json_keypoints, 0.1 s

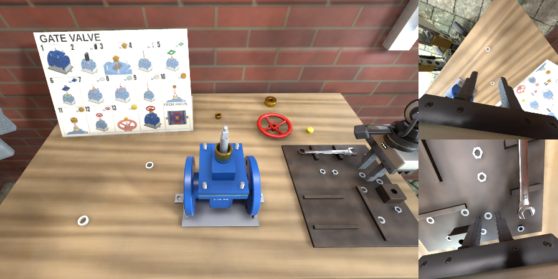R 407 -418 21, 0 0 -100, 100 0 0, 27. L 301 284 274, 0 0 -100, 87 50 0, 43. Base. Head 0 49. Camera 118 0 476, 66 0 -75, 0 -100 0
{"right": {"points": [406.9, -418.7, 141.0, 383.3, -418.5, 21.0, 430.4, -418.3, 21.0]}, "left": {"points": [300.9, 283.7, 393.5, 328.3, 299.3, 273.6, 273.9, 268.1, 273.5]}, "base": [0.0, 0.0, 0.000], "head": [0.000, 0.849]}

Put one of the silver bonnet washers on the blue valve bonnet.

{"right": {"points": [406.9, -418.3, 133.0, 383.4, -418.2, 13.0, 430.5, -417.9, 13.0]}}
